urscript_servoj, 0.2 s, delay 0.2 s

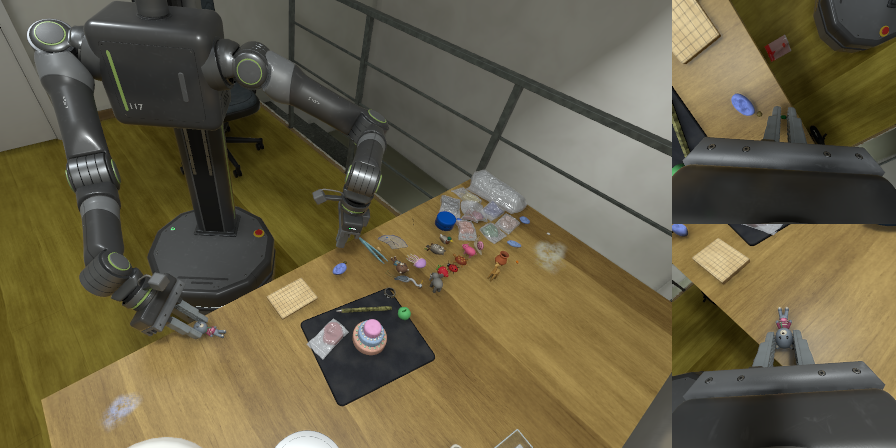R joints 61 -16 34 38 -68 117, 657 178 766, 11 70 -71, 99 -15 0, 25. L joints 7 67 101 76 -99 -76, 416 487 792, 0 -14 -99, -100 -1 0, 9. Torso joints 585. Camera 1056 397 1510, -70 8 -71, 2 100 9
servoj([1.0642, -0.2721, 0.5996, 0.6557, -1.1896, 2.0492]) # right
rq_move(196) # right
servoj([0.1277, 1.1644, 1.7638, 1.3297, -1.7320, -1.3294]) # left
rq_move(234) # left
set_torso([0.585])

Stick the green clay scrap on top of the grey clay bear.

servoj([1.0638, -0.2723, 0.6006, 0.6554, -1.1904, 2.0495]) # right
rq_move(204) # right
servoj([0.3734, 0.9372, 1.5827, 1.3495, -1.8525, -1.2980]) # left
rq_move(235) # left
